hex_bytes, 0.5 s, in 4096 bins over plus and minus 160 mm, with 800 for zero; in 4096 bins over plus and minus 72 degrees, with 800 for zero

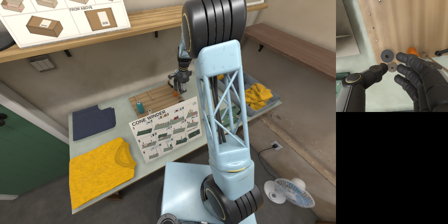R 98 663 696, 0 100 -2, -26 2 96, 19, tips 0 -21 175, 30 17 177, 0 21 178, -30 17 177. Base. Camera 1596, 0 81 59, 100 0 0

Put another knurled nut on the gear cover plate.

6B069377B7FE7F15ACF89800800800800800800800800800800800800800800800
